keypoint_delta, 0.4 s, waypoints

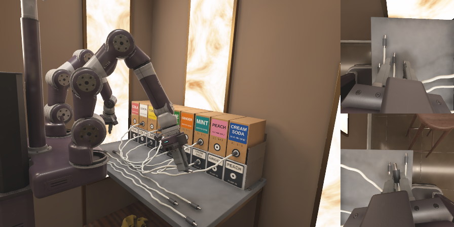R 62 311 693, 36 90 -24, -56 1 -83, 16. L -393 341 1231, -23 91 35, 83 0 55, 34. Base. Camera 488, 1 16 99, 100 -5 0

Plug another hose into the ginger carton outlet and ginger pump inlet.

R500500500491500487509500514 L537553527480501497491500482 B500500500
